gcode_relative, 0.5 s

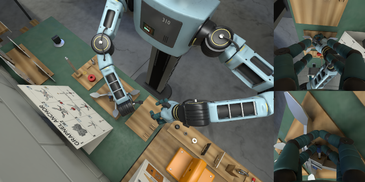R 368 17 28, -35 -35 -87, 64 59 -50, 0, tips 19 -6 130, 19 6 130, -19 11 131, -19 -13 131. L 369 218 238, 3 -46 -89, 100 7 0, 30, tips 18 23 131, 19 -23 131, -19 -24 131, -19 23 131. Base. Camera 561 230 843, -31 -22 -92, -63 77 3

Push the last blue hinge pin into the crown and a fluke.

T1 G91 G1 X3.3 Y-3.3 Z-0.5
